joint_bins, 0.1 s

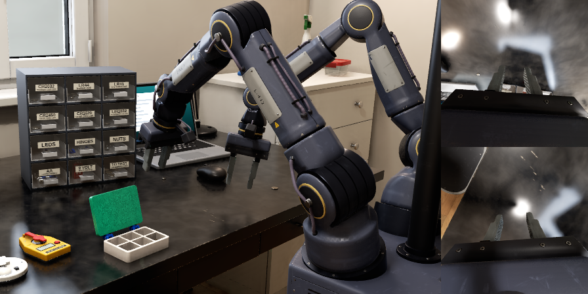R joints -31 40 -13 99 0 42 70, 467 -21 65, 5 21 -98, 75 63 18, 45. L joints -14 39 -7 85 -23 37 12, 614 141 110, 39 -7 -92, 16 99 -1, 36. Torso joints 402. Camera -430 1077 516, 64 -73 -25, -74 -67 4

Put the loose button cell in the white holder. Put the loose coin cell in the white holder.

127 125 120 133 116 124 123 103 125 140 128 114 128 130 130 83 128
